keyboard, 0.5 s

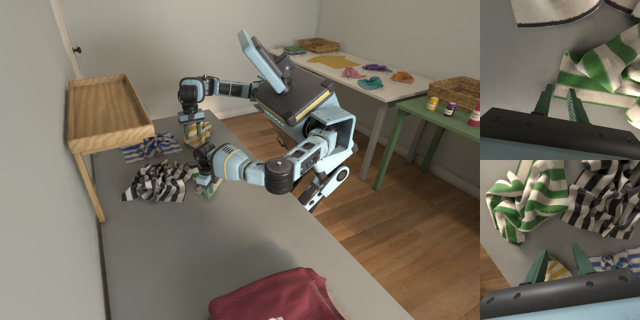R -219 654 1176, 0 100 0, -92 0 -40, 45. L -130 798 930, 1 100 4, 36 -4 93, 28. Base. Camera 1611, 0 56 83, 100 0 0

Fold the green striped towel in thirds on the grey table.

L> d1 r1 w3 x13
